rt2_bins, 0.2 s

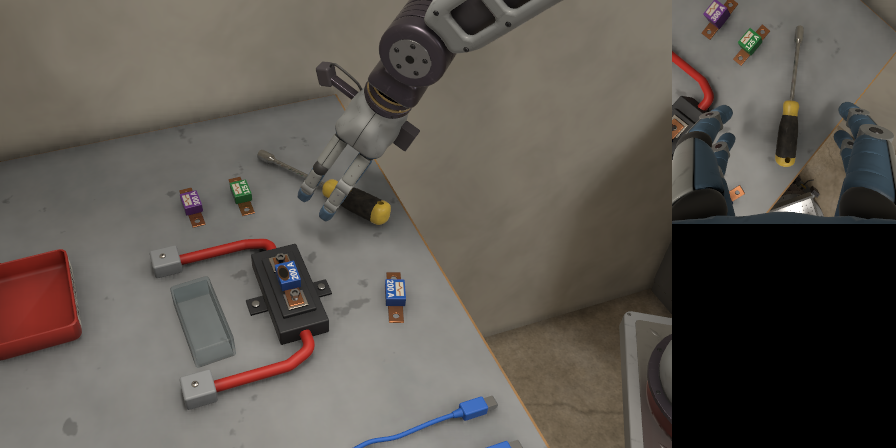R 803 -168 71, 37 -16 -91, -29 -96 5, 120, tips 18 -66 147, 18 70 147, -18 70 147, -18 -70 147. Base. Camera 643 572 715, 16 -69 -70, -97 -23 0

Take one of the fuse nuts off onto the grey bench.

0 129 156 128 115 152 191 44 128 131 128 128 123 128 128 122 128 128 134 128 128 128 128
